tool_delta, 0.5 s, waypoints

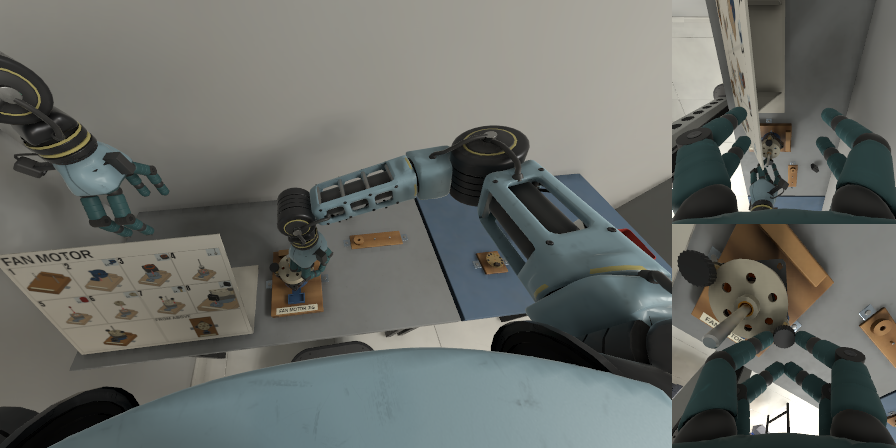R -55 544 219, 7 100 -6, 66 0 75, 20, tips 19 -18 131, 19 19 131, -19 7 127, -19 -7 128. L -358 339 250, 0 100 0, -11 0 99, 77, tips 18 47 131, 19 -47 131, -19 -47 131, -19 46 131. Base. Head -8 57. Camera 1453, 0 84 54, 100 0 0

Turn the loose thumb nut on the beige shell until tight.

R507514499491500394507t500497500i500504500m500507501r500493501 L499500500500500500499t500500500i500500500m500500500r500499500 B500500500
